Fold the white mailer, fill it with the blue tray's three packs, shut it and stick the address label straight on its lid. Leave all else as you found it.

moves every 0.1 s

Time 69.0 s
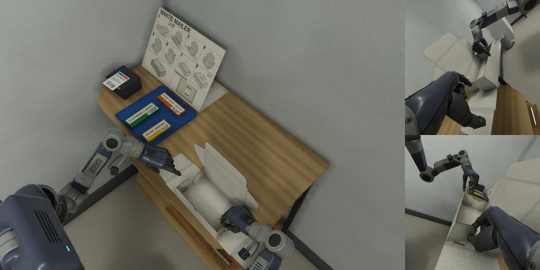C554 R517789367459589518453462579000t514541622i517553625m507545563r490543557l478541551e514784281 L463782413541591502412538529055t515501624i514405625m506457574r490459565l479460558e377796395

L459517509488490493500
L460518508489491492500l500500501
L465521506490495490500
L470525505493500488500
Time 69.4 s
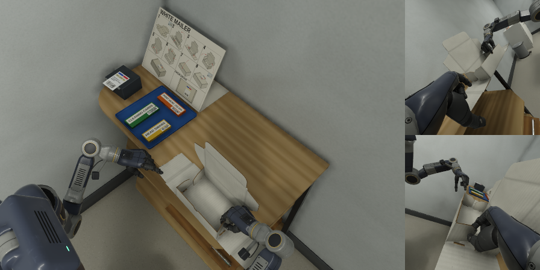C554 R517789367459589518453462579000t514541622i517553625m507545563r490543557l478541551e514784281 L447790415555584493417555513055t515501624i514405625m506457574r490459566l478460559e373807373

L475528503495504486500
L479530503496506485500
L486533504497505484500
L493535506497502484500
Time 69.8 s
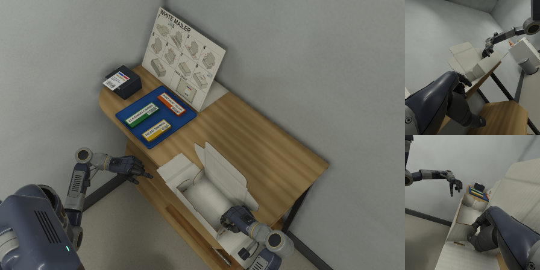C554 R517789367459589518453462579000t514541622i517553625m507545563r490543557l478541551e514784282 L439802416573567485435574514055t515501624i514405625m506457574r490459566l478460559e376810361

L502537507497500485500
L510536509497499486500
L518525512498499492500
L523512514499499497500
